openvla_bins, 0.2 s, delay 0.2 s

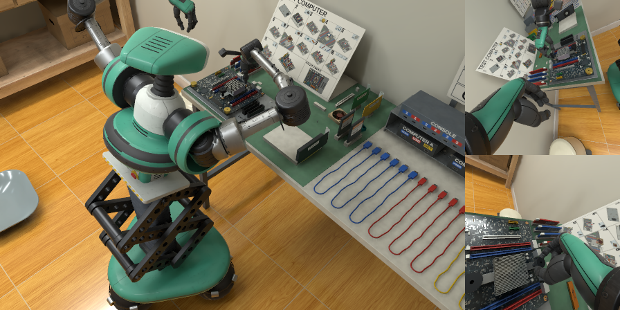R 52 -316 1702, 1 67 74, 0 -74 67, 8, tips 15 30 124, 16 62 125, 7 45 63, -10 43 56, -22 42 51. L -192 -524 1750, 2 67 74, -94 -24 24, 13, tips 15 -33 125, 24 -61 126, 7 -61 126, -10 -41 66, -21 -39 59. Base. Camera 1964, -1 -67 -74

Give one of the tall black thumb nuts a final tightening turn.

128 128 128 128 128 128 0 128 128 128 129 127 127 128 128 128 128 128 128 128 128 128 128 128 128 128 128 128 36 128 128 128 128 128 128 128 128 128 128 128 128 128 128 128 128 128 128
